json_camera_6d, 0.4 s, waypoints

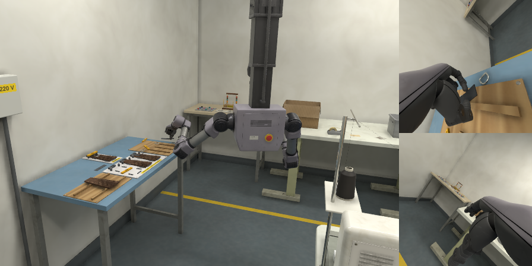R 640 -31 2439, -2 71 70, -1 -70 71, 96, tips 15 -12 123, 26 105 124, 5 106 125, -16 106 122, -40 102 103. L -238 46 2422, -38 89 26, 22 36 -90, 10, tips 14 -27 109, 22 -60 110, 5 -45 63, -12 -43 56, -28 -40 51. Base. Camera 773, 1 -96 -28
{"right": {"position": [0.640, -0.031, 2.439], "rotation": [-1.000, -0.007, -0.025, -0.013, -0.699, 0.715], "gripper": 0.096, "thumb": [0.015, -0.012, 0.123], "index": [0.026, 0.105, 0.124], "middle": [0.005, 0.106, 0.125], "ring": [-0.016, 0.106, 0.122], "little": [-0.040, 0.102, 0.103]}, "left": {"position": [-0.238, 0.046, 2.422], "rotation": [0.899, 0.281, 0.337, 0.225, 0.365, -0.904], "gripper": 0.010, "thumb": [0.014, -0.027, 0.109], "index": [0.022, -0.060, 0.110], "middle": [0.005, -0.045, 0.063], "ring": [-0.012, -0.043, 0.056], "little": [-0.028, -0.040, 0.051]}, "base": [0.000, 0.000, 0.000]}

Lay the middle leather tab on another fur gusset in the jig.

{"right": {"position": [0.640, -0.031, 2.440], "rotation": [-1.000, -0.004, -0.022, -0.013, -0.694, 0.720], "gripper": 0.096, "thumb": [0.015, -0.012, 0.123], "index": [0.026, 0.105, 0.124], "middle": [0.005, 0.106, 0.125], "ring": [-0.016, 0.106, 0.122], "little": [-0.040, 0.102, 0.103]}, "left": {"position": [-0.250, 0.043, 2.422], "rotation": [0.954, 0.293, 0.070, -0.041, 0.359, -0.933], "gripper": 0.000, "thumb": [0.017, -0.043, 0.102], "index": [0.021, -0.045, 0.101], "middle": [0.005, -0.045, 0.064], "ring": [-0.012, -0.043, 0.056], "little": [-0.027, -0.040, 0.052]}, "base": [0.000, 0.000, 0.000]}
